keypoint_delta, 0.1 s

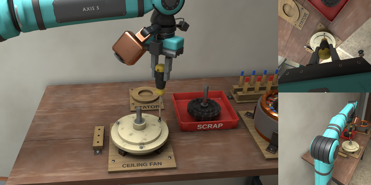R 54 409 743, -4 100 -6, 82 0 -58, 31. Camera 639, -1 53 84, 100 3 0

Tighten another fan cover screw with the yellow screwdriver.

R499498501506499486498499509
